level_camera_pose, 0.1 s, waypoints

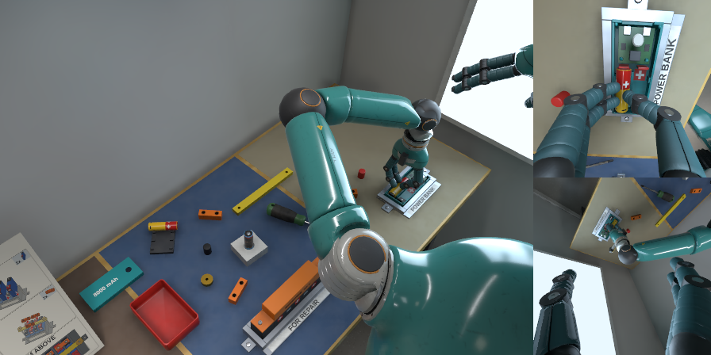R 412 529 666, -23 88 42, -96 -27 4, 126, tips 0 -75 146, 12 74 147, -12 74 147. L 350 928 792, -1 100 1, 72 1 -70, 3, tips 0 9 144, 12 -11 147, -12 -11 146. Base. Camera 1766, 0 75 66, 100 0 0
R603632417477588542404473504126t500500500i500500500m500500500 L587732448499600501572501430003t500500500i500500500m500500500 B500500500

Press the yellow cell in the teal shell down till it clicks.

R603632417477588541404473504126 L587732448500600501571501430007t500506503i500501500m500500501 B500500499
